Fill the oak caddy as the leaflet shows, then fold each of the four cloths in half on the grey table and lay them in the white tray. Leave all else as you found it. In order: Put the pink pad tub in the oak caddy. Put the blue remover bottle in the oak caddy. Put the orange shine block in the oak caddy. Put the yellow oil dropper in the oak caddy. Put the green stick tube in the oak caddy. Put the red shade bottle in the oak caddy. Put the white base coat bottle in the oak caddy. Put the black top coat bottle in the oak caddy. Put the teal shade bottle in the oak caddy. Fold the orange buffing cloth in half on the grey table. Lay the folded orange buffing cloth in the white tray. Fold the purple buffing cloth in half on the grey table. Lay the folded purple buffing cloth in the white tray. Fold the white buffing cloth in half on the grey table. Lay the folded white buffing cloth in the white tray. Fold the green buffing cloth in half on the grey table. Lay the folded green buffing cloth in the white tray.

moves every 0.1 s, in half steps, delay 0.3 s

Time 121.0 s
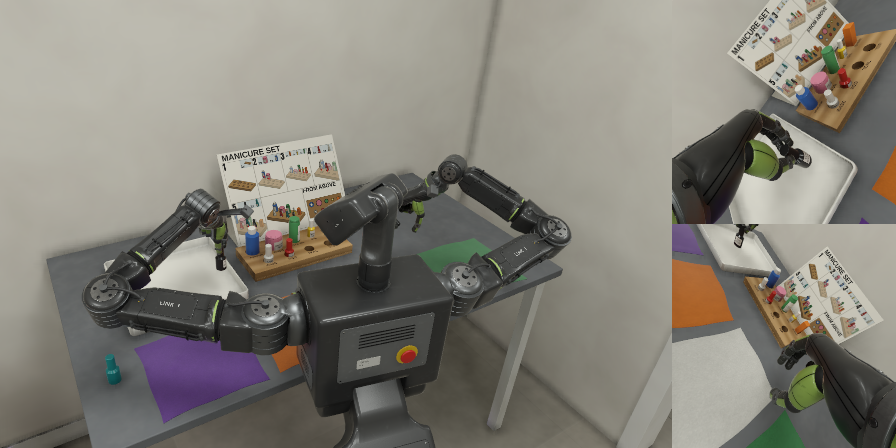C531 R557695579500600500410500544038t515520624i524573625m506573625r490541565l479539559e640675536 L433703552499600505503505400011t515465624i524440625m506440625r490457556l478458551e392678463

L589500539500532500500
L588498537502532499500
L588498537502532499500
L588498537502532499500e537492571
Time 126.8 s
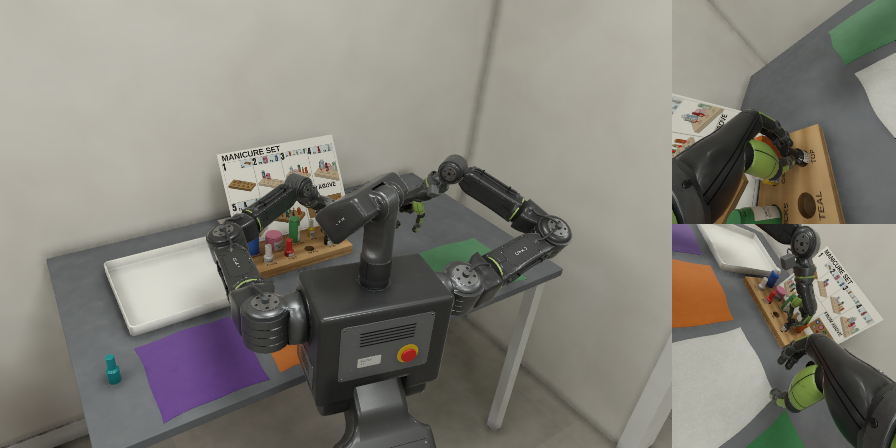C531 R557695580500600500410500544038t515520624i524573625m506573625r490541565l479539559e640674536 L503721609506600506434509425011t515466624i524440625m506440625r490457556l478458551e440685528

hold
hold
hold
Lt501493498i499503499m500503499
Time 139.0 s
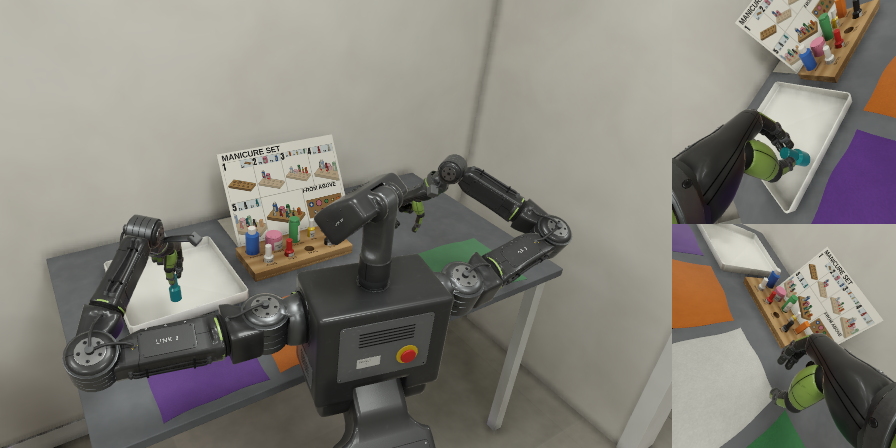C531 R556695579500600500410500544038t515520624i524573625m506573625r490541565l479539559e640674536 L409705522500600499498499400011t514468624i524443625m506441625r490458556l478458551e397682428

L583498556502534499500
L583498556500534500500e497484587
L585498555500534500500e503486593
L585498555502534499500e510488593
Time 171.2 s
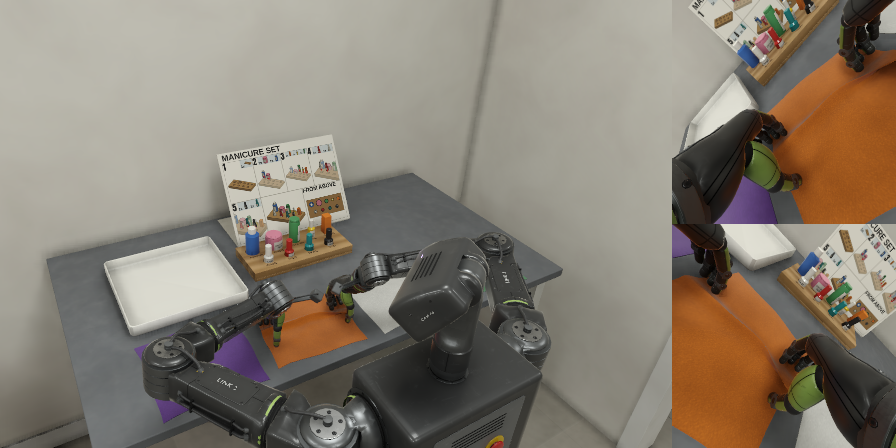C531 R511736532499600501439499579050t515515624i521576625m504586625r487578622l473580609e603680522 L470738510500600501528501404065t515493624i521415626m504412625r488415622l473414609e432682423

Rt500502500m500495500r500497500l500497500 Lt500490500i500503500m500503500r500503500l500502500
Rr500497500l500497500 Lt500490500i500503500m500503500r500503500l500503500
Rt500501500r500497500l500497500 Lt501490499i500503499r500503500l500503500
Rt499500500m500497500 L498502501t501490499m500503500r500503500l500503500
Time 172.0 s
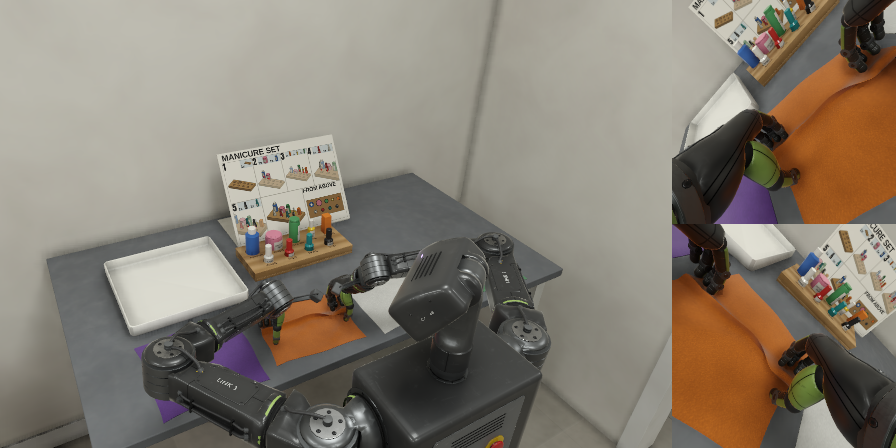C531 R511736532499600501439499579041t515520624i521571625m504581625r488571622l472573609e603681522 L470738510500600501528501404050t515485624i521422625m504419625r488423622l473421609e432682423

Lt500496500r500503500l500503500
Lt500498500r500503500l500503500
Lt500499500
Lm500501500r500502500l500502500
Rt500502500i500499500m500497500 Lt500496500i500502500m500502500
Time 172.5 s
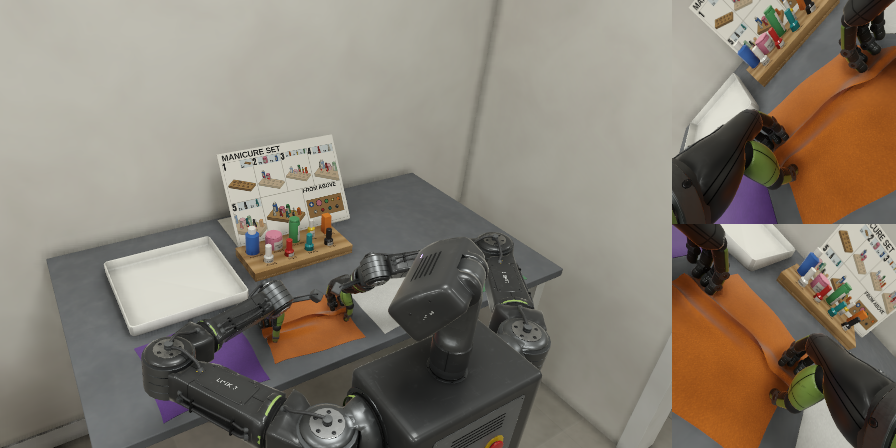C531 R511736532499600501439498579041t515520624i521571625m504581625r488571621l472573609e603680522 L470738510500600501528501404041t515480624i521425625m504423625r488427622l473425609e432682423

Rt500507499i500496500m500496500 Lt501492499i500504500m500503500
R501500497t500509499i500496500 L501500497t501491499i500505500r500501500
Ri500496500m500495500r500499500l500499500 Lt501491499i500505500m500503500r500502500l500501500
Rt500506499i500496499m500494499r500497500l500497500 Lt500494499i500505499m500503499r500503500l500503500
R502500496t500504499i500496499m500494499r500497500l500497500 Lt500495499i500504499m500504499r500503500l500504500
Rt500504499m500494499r500497500l500497500 Li500504500r500503500
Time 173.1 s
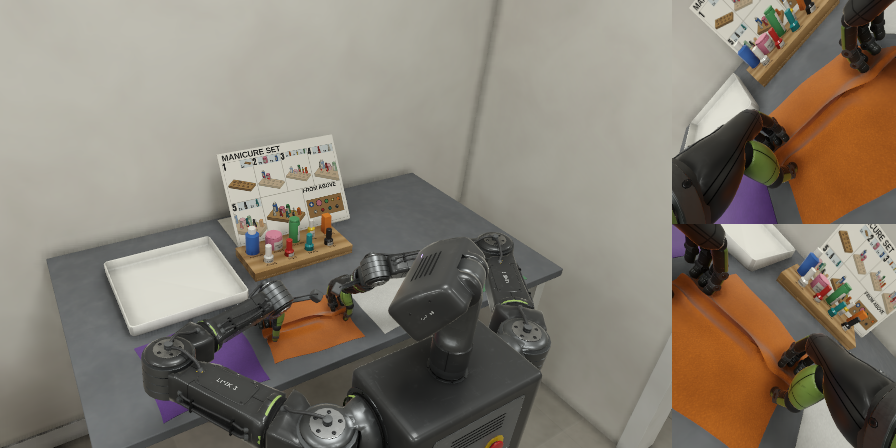C531 R511736532499600501439498579035t515524623i521568625m504580625r488571621l472573609e603680522 L470738510500600501528501404032t516475623i521429625m505426625r488430622l472428609e432682423

Rt500499501i500499501m500496500r500495500l500495500 Lt500497500l500502500
Rt500498502m500496501r500495500l500495500 Lt500497500i500502500m500502501r500502500l500502500
Rt500498502i500498501m500496501r500495500l500495500 Lt500497500i500503500r500502500l500502500
R502500499t500501501i500497500m500495500r500495500l500495500 Li500503499m500503500r500503500l500503500
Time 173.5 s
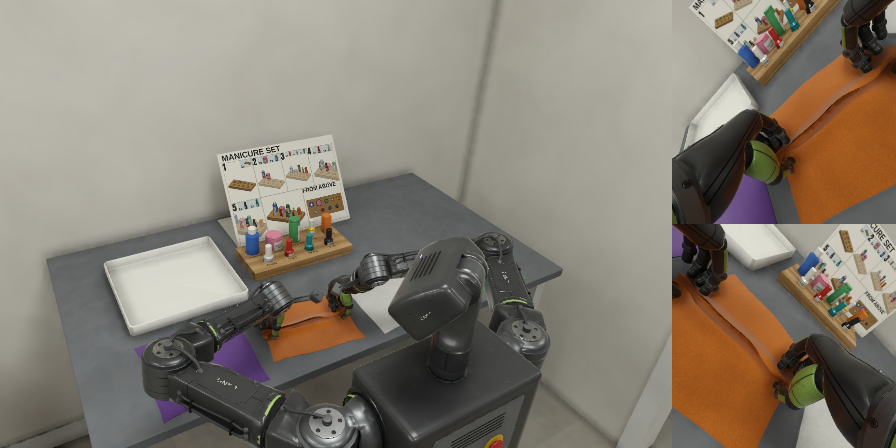C531 R511736532499600501439499579024t515531622i521564624m504575625r488567621l472569609e603680522 L470739510500600501528501404022t516468622i521434624m505430624r488433622l472431609e432682423

Rt500503500i500496500m500494499r500495500l500495500 Lt500497499i500504499m500503499r500503500l500503500
Rt500504500i500495500m500494499r500495500l500495500
Rt500505500m500495500r500495500l500495500 Lt500498500m500502500
Ri500494500m500496500r500495500l500495500 Lr500501500l500501500
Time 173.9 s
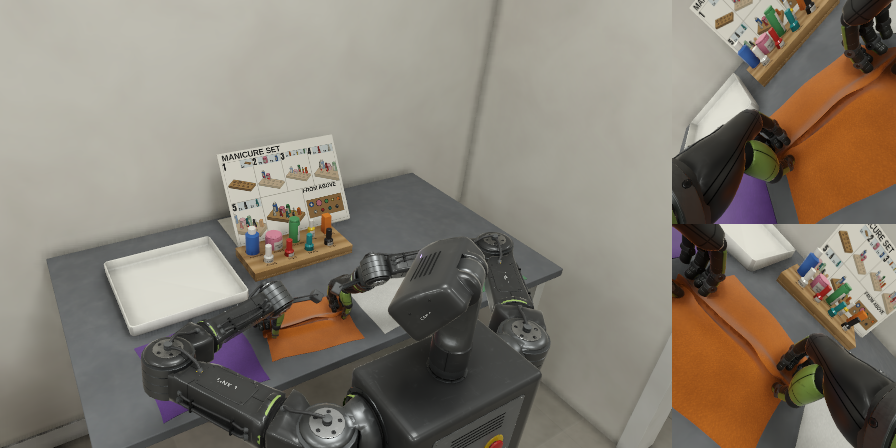C531 R511736532499600501439498579023t515529624i521563625m504573626r488562622l472564609e603680522 L470739510500600502528502404017t516466622i521435625m505432625r488436622l472433609e432682423

Rt500505500i500493499m500495500r500495500l501495500 Lt500499500i500501500
Rt500505500i500493499m500495500r500495500l501495500 Lt500498500i500502500m499502500r500502500l500502500
Rt500505500i499498499m500495500r500495500l500495500
Rt499505500m500495500r500495500l500495500 Lt500498500i500502500
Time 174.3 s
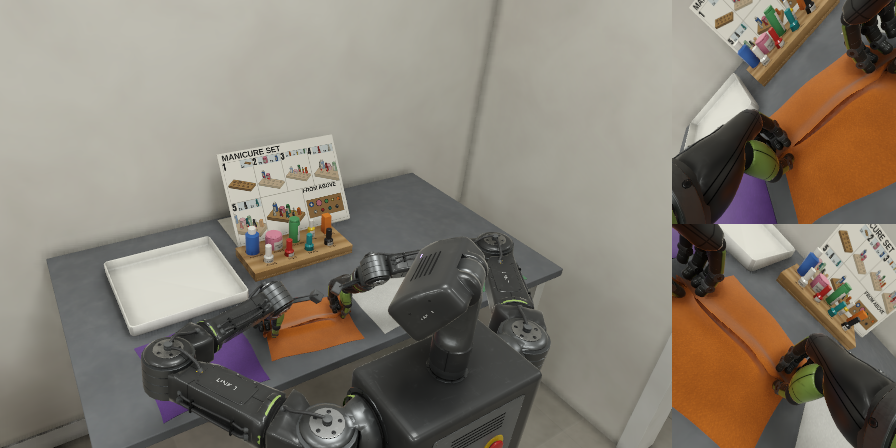C531 R511736532499600501439498579014t515534624i521560626m504565625r488555622l472556609e603680522 L470739510500600501528501404012t516463622i521438624m505435624r488438622l472436609e432682423

Rt499505500m500495500l500497500 Lt500498500i500502500m500502500r500502500l501502500
Rt500506500m500494500 Li500503500
Rt500507500m500499500 Lt500497499
Rt500507499m500500499 Li500503499m500502500r500502500l500502500
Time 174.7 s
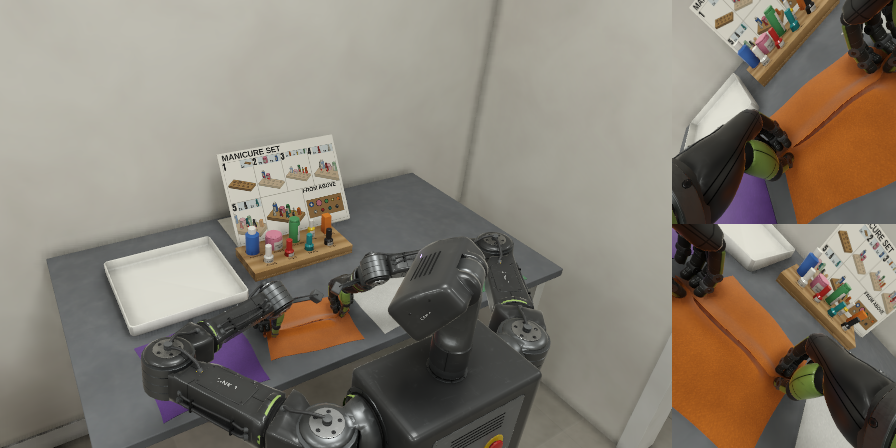C531 R511736532499600501439498579005t515539625i521557626m504560626r487549622l472550609e603680522 L470739510500600501528502404009t516462622i521440624m504437624r488440622l472438609e432682423

Rt500506497i500496499m500496498r500504500l500504500 Lt500497499i500503499
Rt501512496i500492498m500493498r500502500l500502500
Rt501513496i500491498m500493499
hold
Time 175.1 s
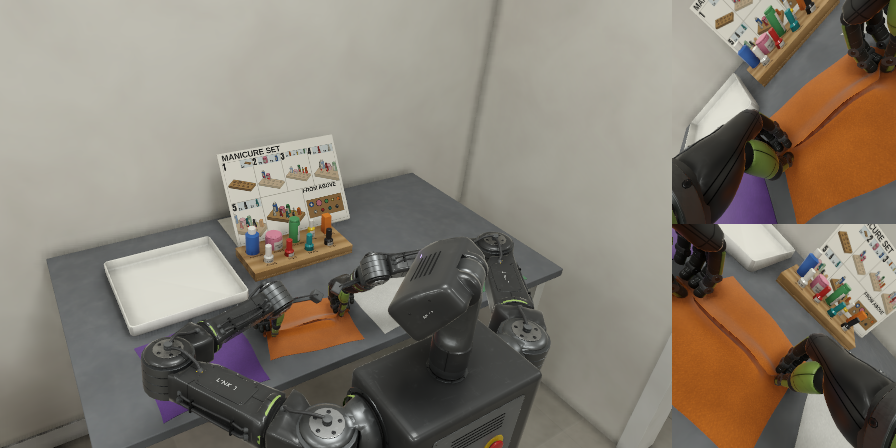C531 R511736532499600501439498579002t515542626i521558626m504559626r487547622l472549609e603680522 L470739510500600502528502404007t516461622i521440625m504438624r488442622l473440609e432682423

Rt501514495 Li500503500m500501500
Rt501515495i499491497m501494498r500499500l500499500
Rt501521492i499488496m501492497 Lt500491497i499506498m500503499r500501500l500501500
Rt502525491i499486495r500499500 Lt501487496i499508497m500504499
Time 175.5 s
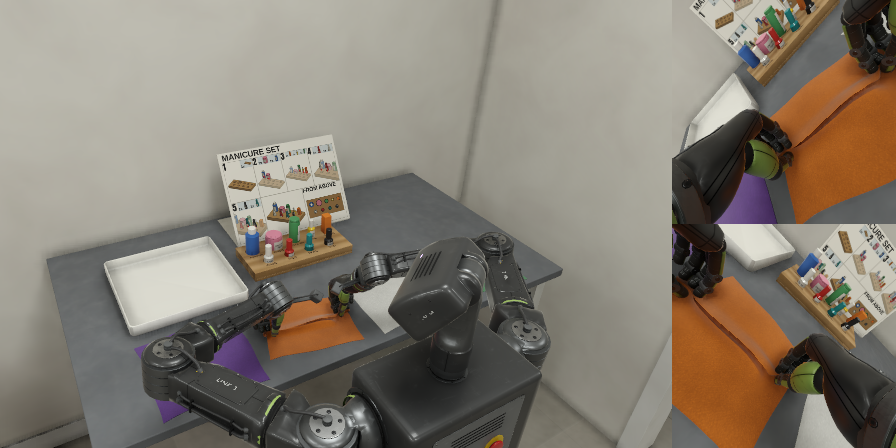C531 R511736532499600501439498579000t515542626i521557626m503557626r487549622l472551609e603680522 L470739510500600502528502404005t516460622i521441624m504440624r488443622l473441609e432682423

R502502496t502525490m500492497 L502498499l500501500
R502500496r500499500 L502496499t501488495i500509497r500501500l500501500
R502496499t502525490i499485494l500499500 L499492498t501488495m501505498r500502500l500502500
R500492500 L499488498
R500486500 L501484497
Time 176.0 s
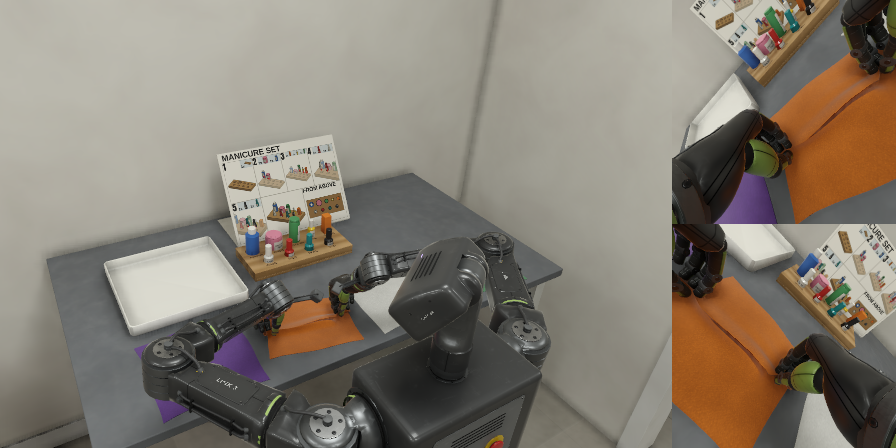C531 R511736532499600501439499579000t515543626i521556626m504555626r487548622l472550609e603680522 L470738510500600502528502404002t516458622i521442625m504440625r488444622l472442609e432682423

R501480497 L501482497i499509497
R501478497 L501478497
R502476499 L499476498
R500474500 L500474500
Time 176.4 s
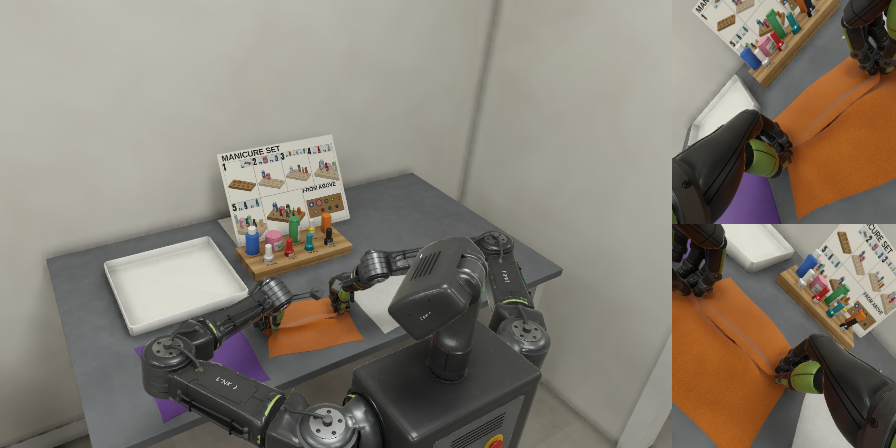C531 R511734532499600501439499579000t515543625i521556626m503554626r487547622l472549609e603680522 L470736510500600501528502404000t517457622i521442625m504441625r488446622l472444609e432681422

R500470500 L502472499m500505498
R501478497 L502476499
R501488497 L501488497
Li499510497r500501500
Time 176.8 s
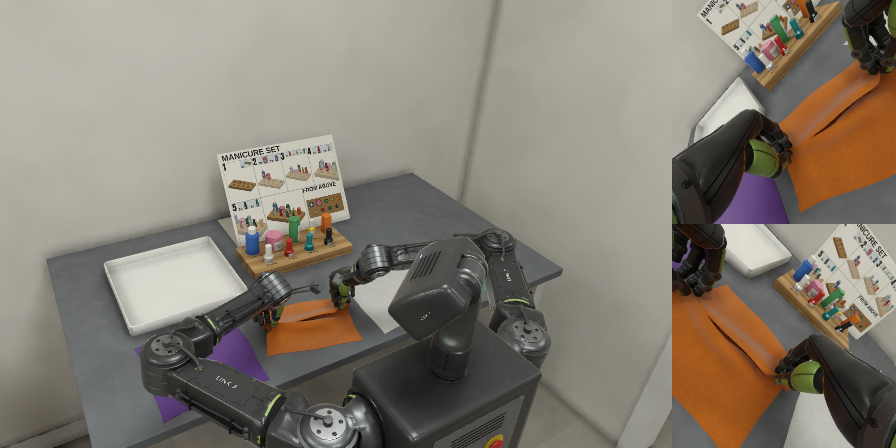C531 R511729532499600501439499579000t515543625i521556626m503554626r487547622l472549609e604678522 L470731510500600501528502404000t517457622i521443625m504441625r488446622l472444609e432679422

hold
Lt500488495
R502498499 Lt501487495l500501500
Li500510496
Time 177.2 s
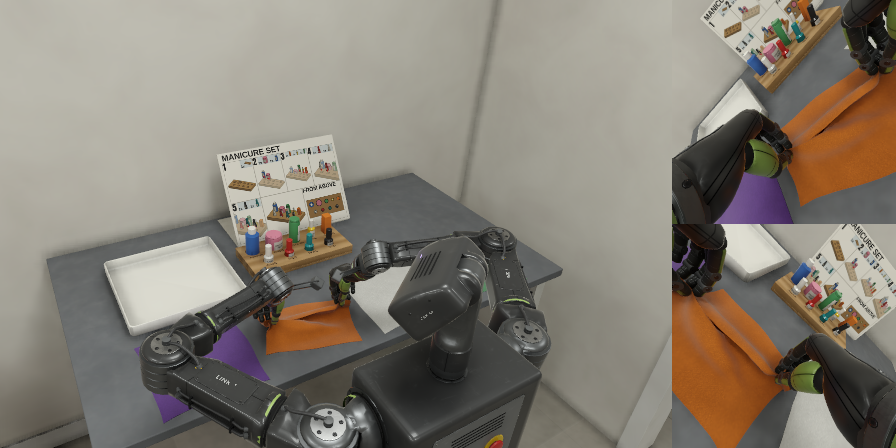C531 R511727532499600501439499579000t515543625i521556626m503554626r487547622l472549609e604676522 L470729510500600501528502404000t516457622i520443625m504442624r488446622l472444609e432678422

hold
Lr500501500
Lm500505498
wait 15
R502486499e499488498 L501486497e500488500
R500474500 L501474497e502480499
R500460500500498500500 L501460497500498500500
R500454500 L500454496
R501448502500498500500 L502446496500498500500
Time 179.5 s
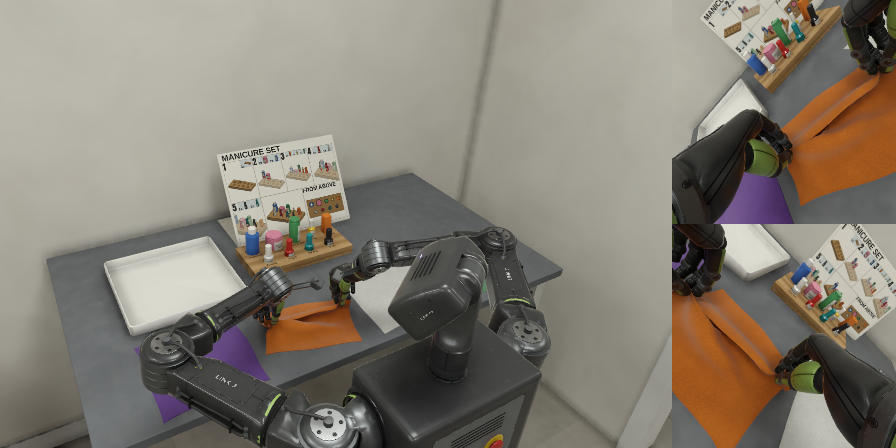C531 R511726532499600501439499579000t515544625i521556626m503554626r487547622l472549609e604675522 L470728510500600501528501404000t517457622i521443625m504442625r488447622l472445609e432677422

R501450502500496500500 L501448495
R501448502 L502448496499498498500
R501450502499498498500e497470495 L500448496
R499454503499498498500e495474496 L500454496498498501500
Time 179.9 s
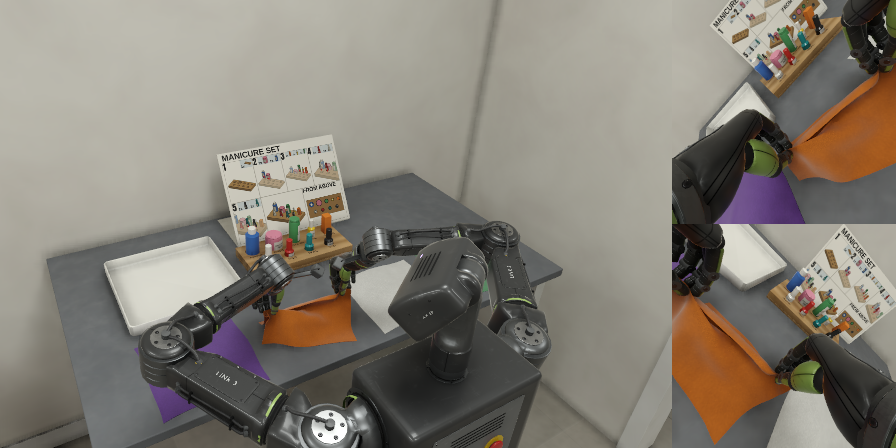C531 R511718532499600501438499579000t515544625i521556626m503554626r487547622l472549609e604672521 L470721509499600501529501404000t517457622i521443625m504442625r488447622l472445609e433672422

R500460500e498482497 L501460497
R502470499500498500500 L501470497
R502476499 L501478497
L501488497
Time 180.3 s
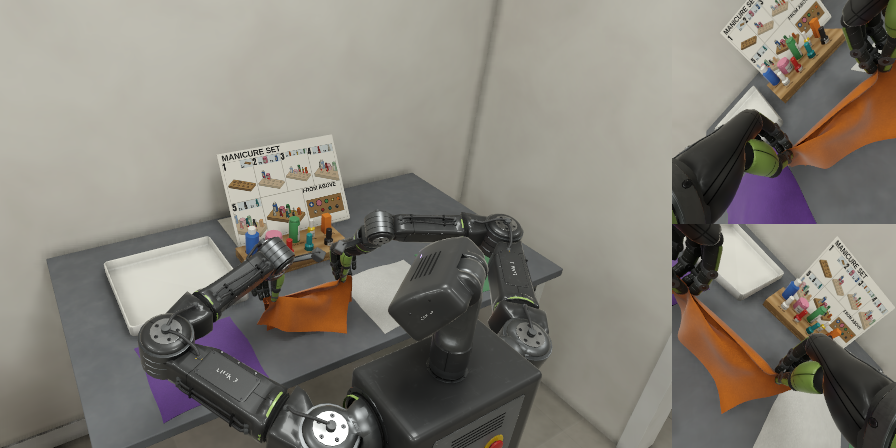C531 R511707533500600500436500577000t515544625i521556626m503554626r487547622l472549609e604666520 L470709509500600501530501405000t517457622i521443625m504442625r488447622l472445609e434667422

R500496500 L501494497500498500500
hold
R502498499 L502498499500500500500
hold
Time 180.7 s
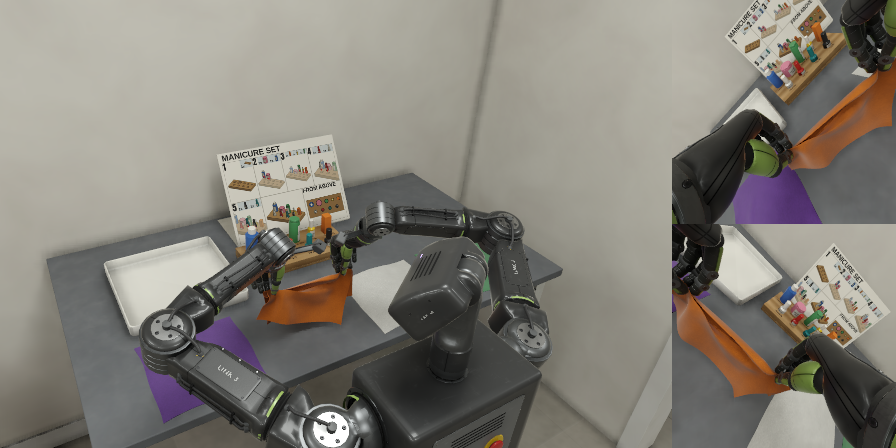C531 R511702533500600500436500577000t515544625i521556626m503554626r487547622l472549609e604664520 L470704509500600500530500405000t517457622i521443625m504442625r488447622l472445609e434665422

hold
L499498498
hold
hold
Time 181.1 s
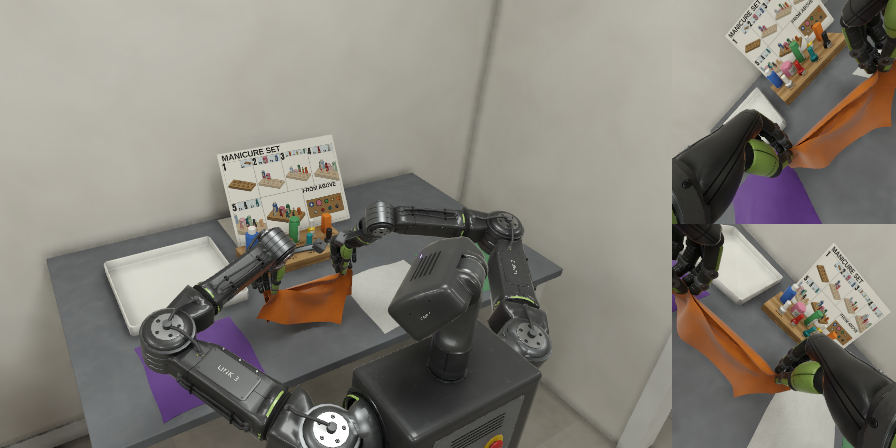C531 R511702533500600500436500577000t515544625i521556626m503554626r487547622l472549609e604664520 L470704509500600500531500405000t517457622i521443625m504442625r488447622l472445609e434665422

hold
hold
hold
L501498497
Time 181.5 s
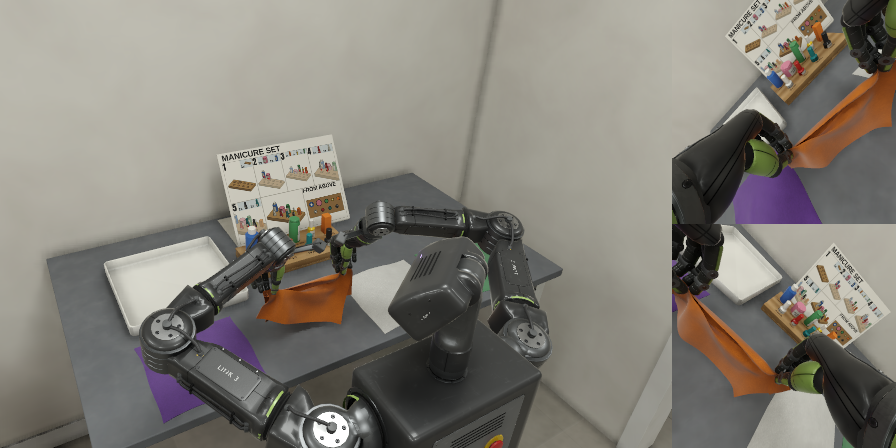C531 R511702533500600500436500577000t515544625i521556626m503554626r487547622l472549609e604664520 L470704509500600500531500405000t517457622i521443625m504442625r488447622l472445609e434665422

hold
hold
hold
hold
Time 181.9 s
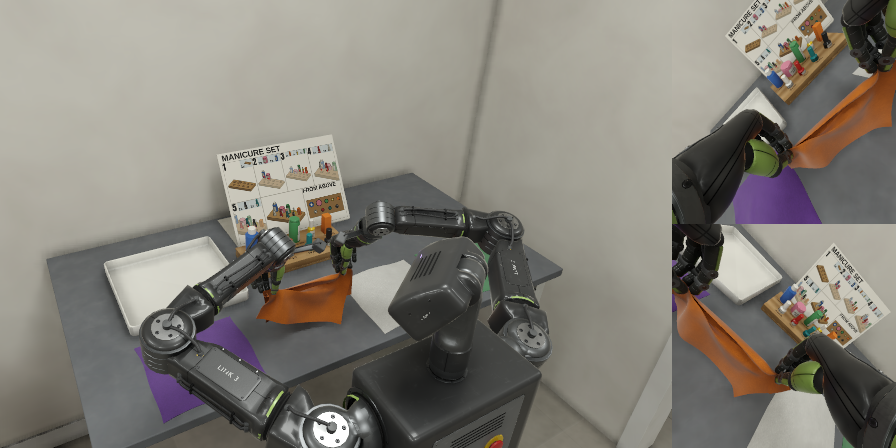C531 R511702533500600500436500577000t515544625i521556626m503554626r487547622l472549609e604664520 L470704509500600500531500405000t517457622i521443625m504442625r488447622l472445609e434665422

hold
hold
hold
hold
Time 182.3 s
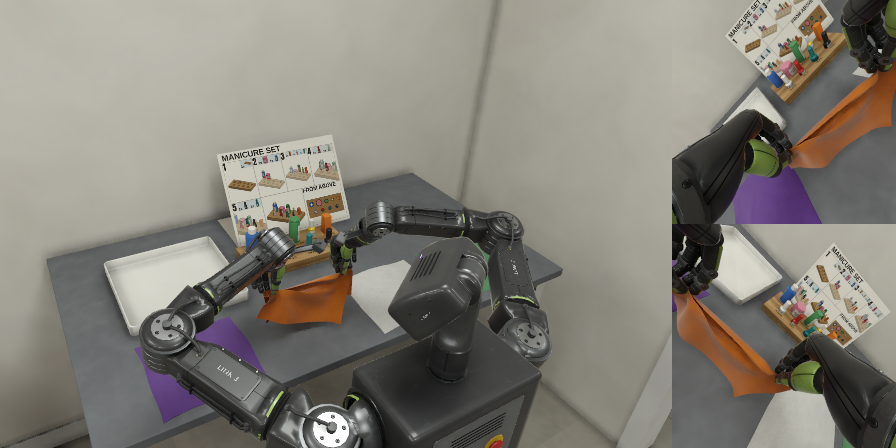C531 R511702533500600500436500577000t515544625i521556626m503554626r487547622l472549609e604664520 L470704509500600500531500405000t517457622i521443625m504442625r488447622l472445609e434665422

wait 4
R507494489 L507496489
R515490478500498500500 L514492476500498500500
R524486465500496500500 L523486464500496500500
R529484458500496500500 L528484456500496500500e496486486
R530488455 L529488453e497482483
R529494453500498500500 L530494452500498500500
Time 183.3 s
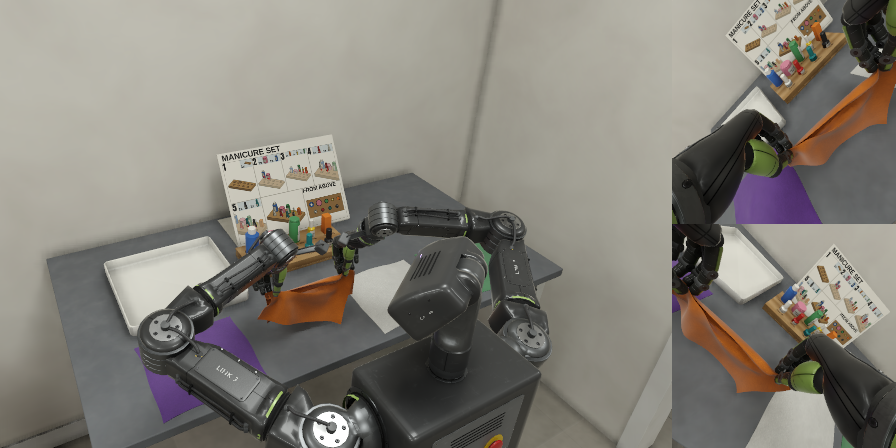C531 R513701530500600500435500576000t515544625i521556626m503554626r487547622l472549609e605664520 L472703506500600500532500405000t517457622i521443625m504442625r488447622l472445609e434665421

R527502454499498498500 L529500453
R524512458 L526508457497498499500
R516528475496500498500 L519524468495498499500
R505542493494500494500 L510540485494500497500
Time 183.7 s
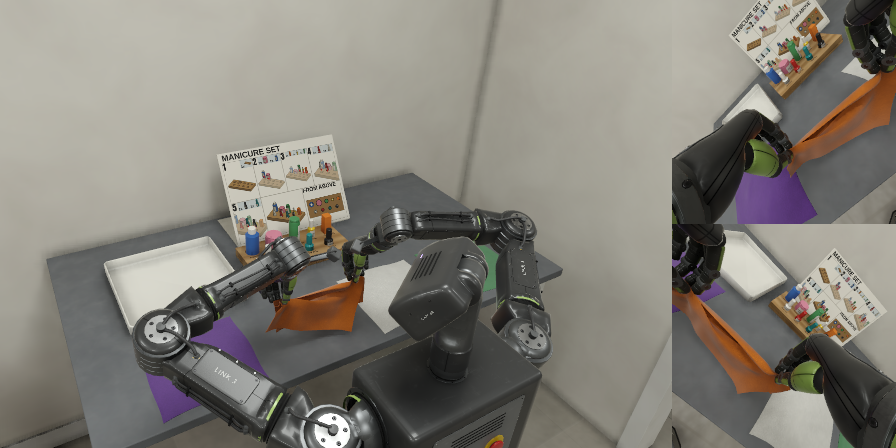C531 R519700521500600500433500575000t515544625i521556626m503554626r487547622l472549609e610663519 L479702496500600501534501406000t517457622i521443625m504442625r488447622l472445609e433662417

R495548507492500493500e491514505 L498548504492500498500
R488546516492500493500 L489548518492500498500
R485542522493500492500 L486546524491500496500
R484542525493498492500 L484542525491500496500
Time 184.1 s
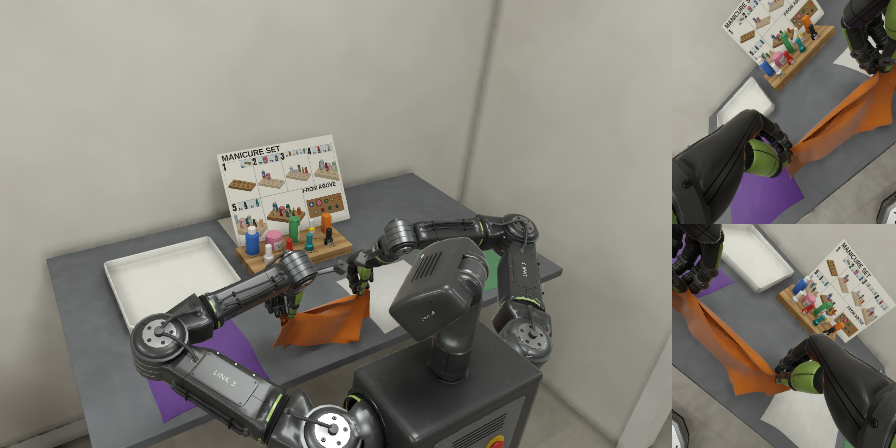C531 R521707517503600497433504574000t515544625i521556626m503554626r487547622l472549609e612665519 L482708491501600497534497406000t517457622i521443625m504442625r488447622l472445609e432664417

R482538529492500493500 L482540529488500495500
R481538532491500492500 L480538533486500496500e509514523
R480536533490500490500 L478536534488500495500e511510524
R481534534491500492500 L479534535488500495500e511518526
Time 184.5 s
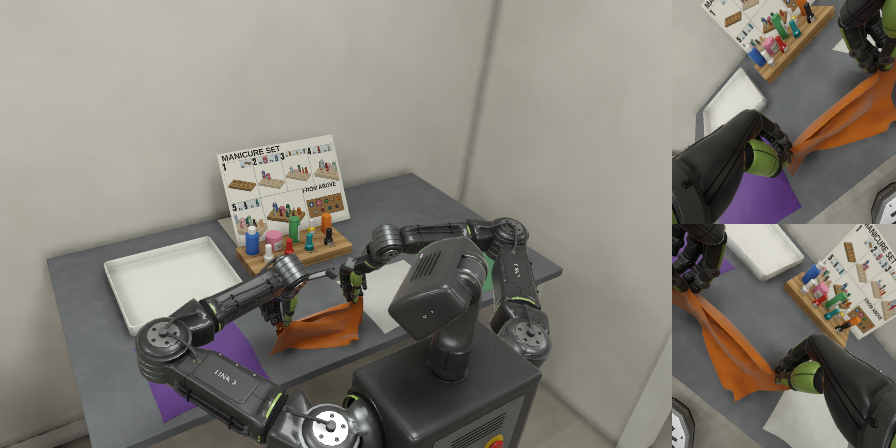C531 R518715521508599492433511574000t515544625i521556626m503554626r487547622l472549609e608669521 L479717495504600491534490407000t517457622i521443625m504442625r488447622l472445609e433669420

R479530535491500492500 L477530536488500495500e513522530
R478528538492500493500 L478528538489500497500e517514529
R476526539494500494500 L476526539492500498500
R477520541495500496500 L475520540492500498500
